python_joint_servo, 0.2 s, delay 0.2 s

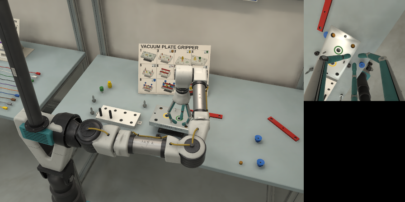R joints 109 89 -92 103 -87 103 15, 405 -474 140, 0 0 -100, -100 1 0, 29, tips 0 -21 199, 18 10 199, -18 10 199. Torso joints 306. Base. Camera -611 -688 1246, 69 24 -68, 31 -95 -2
arm.servo_j([1.909, 1.559, -1.605, 1.799, -1.515, 1.800, 0.257])
arm.gripper.move(0.029)
arm.move_thumb(0.000, -0.021, 0.199)
arm.move_index(0.018, 0.010, 0.199)
arm.move_middle(-0.018, 0.010, 0.199)
torso.move(0.306)
base.move(0.000, 0.000, 0.000)

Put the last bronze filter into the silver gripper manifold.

arm.servo_j([1.865, 1.675, -1.560, 1.576, -1.599, 1.805, -0.096])
